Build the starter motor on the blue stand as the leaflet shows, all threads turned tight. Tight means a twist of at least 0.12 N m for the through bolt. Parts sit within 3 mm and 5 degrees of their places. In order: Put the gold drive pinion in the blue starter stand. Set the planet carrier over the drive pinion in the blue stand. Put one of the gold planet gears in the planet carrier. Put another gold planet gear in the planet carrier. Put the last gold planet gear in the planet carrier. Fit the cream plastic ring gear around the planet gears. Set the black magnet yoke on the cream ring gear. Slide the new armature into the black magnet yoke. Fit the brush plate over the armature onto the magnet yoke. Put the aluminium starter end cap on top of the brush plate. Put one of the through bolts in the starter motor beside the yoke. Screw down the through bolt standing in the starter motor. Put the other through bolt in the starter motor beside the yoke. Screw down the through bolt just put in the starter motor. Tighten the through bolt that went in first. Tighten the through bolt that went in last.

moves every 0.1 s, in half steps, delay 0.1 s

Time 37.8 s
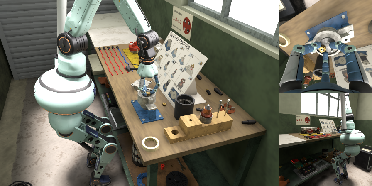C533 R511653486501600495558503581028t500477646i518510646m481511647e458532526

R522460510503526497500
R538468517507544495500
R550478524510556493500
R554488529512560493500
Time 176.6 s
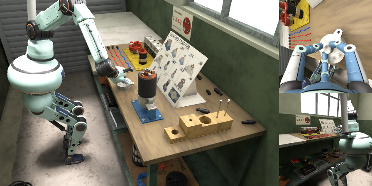C533 R478670542529564571477577440022t500484644i519508646m482508645e420567544

R497504499506500499500
R499502498506500499500
hold
R500500500
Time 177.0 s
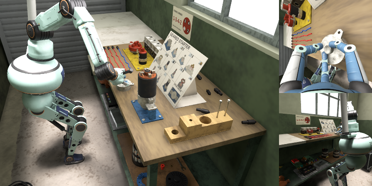C533 R478670542529561574478580444022t500484644i519508646m482508645e420570541

hold
hold
hold
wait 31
R500478500
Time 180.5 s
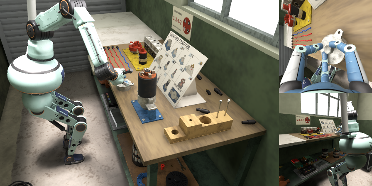C533 R478670542529561574478580444022t500484644i519508646m482508645e420570541

R500452500
R500426500
R500408500
R499392498
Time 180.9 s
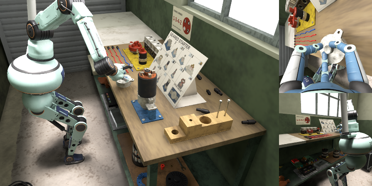C533 R478661542529561574478580444022t500484644i519508646m482508645e417564544

R505386496500502500500
R528396484500520500500
R553410466500538500500
R567422449500550500500
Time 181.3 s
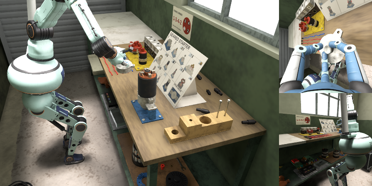C533 R481637540534561571474579445022t500484644i519508646m482508645e411552550

R568430436500556500500
R558436423500558500500
R548442414500558500500
R540442405497558499500
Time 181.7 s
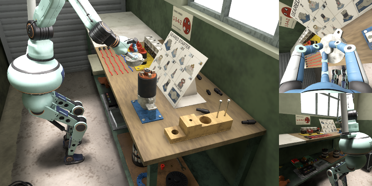C533 R495621527558562553454579459022t500484644i519508646m482508645e406547552

R527444401497556499500
R516440402498554501500
R506444408500548500500
R500470428500534500500
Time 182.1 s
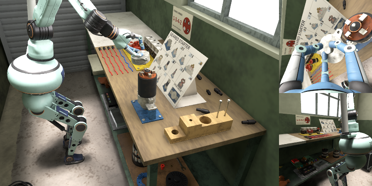C533 R502609505574562525441578481022t500484644i519508646m482508645e402544553

R495500452498520501500
R494516476
R497520493
R500516500
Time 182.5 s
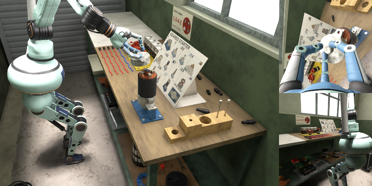C533 R501606494577563512438578491022t500484644i519508646m482508645e401543551

R501510502
hold
hold
hold
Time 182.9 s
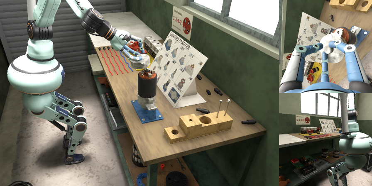C533 R502609494577563512438578491022t500484644i519508646m482508645e402544551

hold
hold
hold
hold
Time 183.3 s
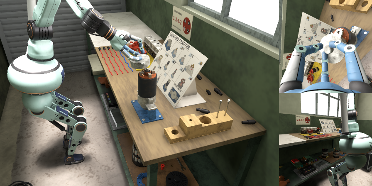C533 R502609494577563512438578491022t500484644i519508646m482508645e402544551

hold
hold
hold
hold
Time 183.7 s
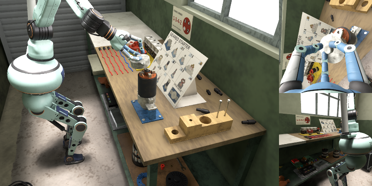C533 R502609494577563512438578491022t500484644i519508646m482508645e402544551

hold
hold
hold
hold
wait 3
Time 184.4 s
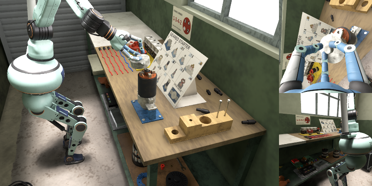C533 R502609494577563512438578491022t500484644i519508646m482508645e402544551

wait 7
R507500495499500503500
R516500491500502504500
R523500488499502507500
R528498484497500508500
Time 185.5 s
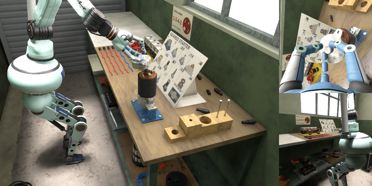C533 R504609492576565511436576491022t500484644i519508646m482508645e403545550

R528500484498500510500
R526500484499500509500
R519500489498500505500
R514502492497500503500
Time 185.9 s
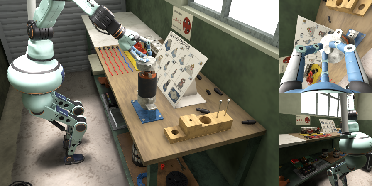C533 R509609489571570510431572490022t500484644i519508646m482508645e407551546

R508502494
R506506498501500502500
R502510499
R500512500
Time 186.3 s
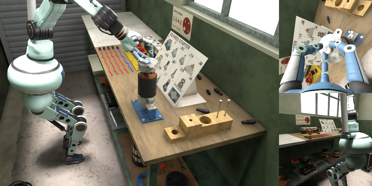C533 R511610488569571510429570490022t500484644i519508646m482508645e409554545

R500514500
R500514500
hold
hold
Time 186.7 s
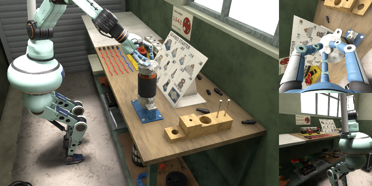C533 R511613488570571510430570490022t500484644i519508646m482508645e410555544

R498500501
hold
hold
hold
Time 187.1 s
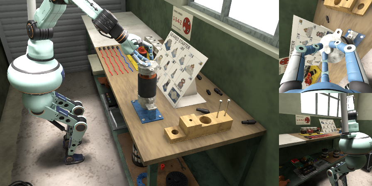C533 R511613488570571510430570490022t500484644i519508646m482508645e410555544

hold
hold
hold
hold
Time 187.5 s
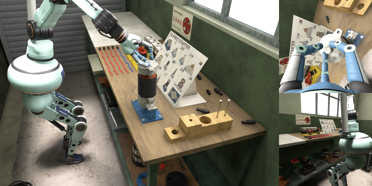C533 R511613488570571510430570490022t500484644i519508646m482508645e410555544

hold
hold
hold
hold
hold
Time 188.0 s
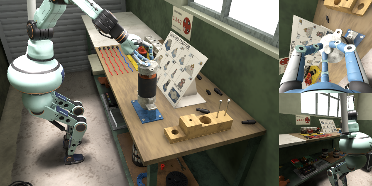C533 R511613488570571510430570490022t500484644i519508646m482508645e410555544

hold
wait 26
R500504500498500505500
R500510500497502508500
R503512501499502507500
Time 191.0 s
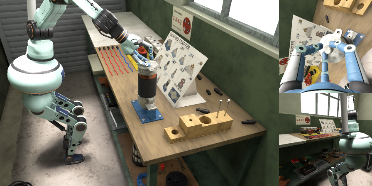C533 R511614488568572509428569489022t500484644i519508646m482508645e410555544

R503512501500500504500
R500514500
R498512501
R498512501
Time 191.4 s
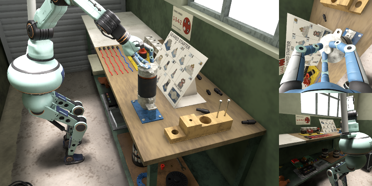C533 R511617488566575509426566489022t500484644i519508646m482508645e411556544

R500510500
hold
R500502500
hold
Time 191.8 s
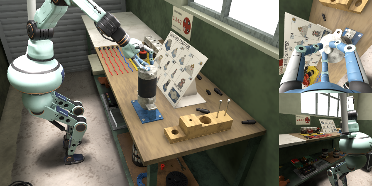C533 R511619488566575509426566489022t500484644i519508646m482508645e411557544

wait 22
R502496499
R502494499t500497501i496500498m504500499
Rt500492502i501503500m498503500
Rt500489503i504505501m495505501
